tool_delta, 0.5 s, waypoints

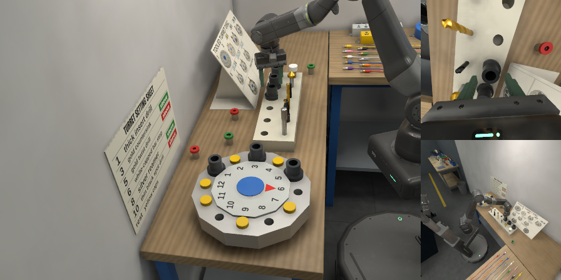R 133 778 1363, 0 100 0, -100 0 -9, 60. Base. Camera 895, -8 60 80, 99 13 0

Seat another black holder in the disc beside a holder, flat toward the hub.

R501499528500500500466 B500500500
